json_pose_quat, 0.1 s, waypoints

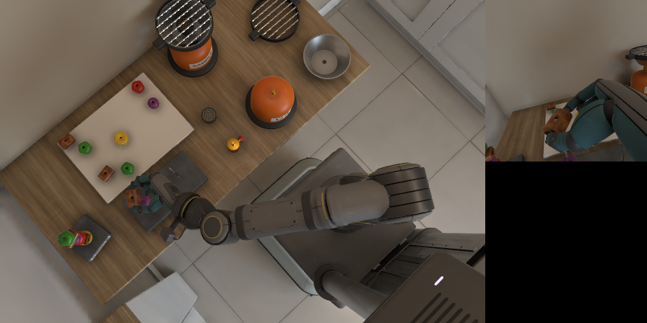R 380 363 205, 39 74 -55, 89 -46 0, 20, tips 13 16 104, 13 58 106, 5 38 52. Base. Camera 182 243 1084, 12 -11 -99, -66 -75 0
{"arm": {"position": [0.380, 0.363, 0.205], "rotation": [0.247, -0.752, -0.456, -0.407], "gripper": 0.020, "thumb": [0.013, 0.016, 0.104], "index": [0.013, 0.058, 0.106], "middle": [0.005, 0.038, 0.052]}, "base": [0.000, 0.000, 0.000]}

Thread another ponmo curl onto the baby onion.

{"arm": {"position": [0.382, 0.368, 0.200], "rotation": [0.244, -0.753, -0.454, -0.409], "gripper": 0.005, "thumb": [0.014, 0.027, 0.102], "index": [0.014, 0.047, 0.103], "middle": [0.005, 0.037, 0.053]}, "base": [0.001, -0.001, -0.001]}
